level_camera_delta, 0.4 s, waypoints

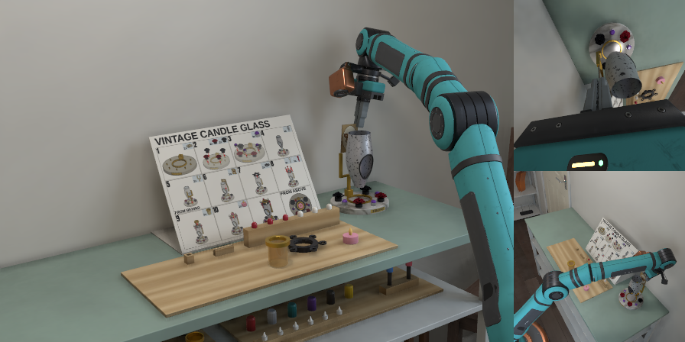R 274 398 1904, -21 97 -12, 52 0 -86, 1. Camera 1424, -1 27 96, 100 4 0

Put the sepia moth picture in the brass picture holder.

R497501498504500495499
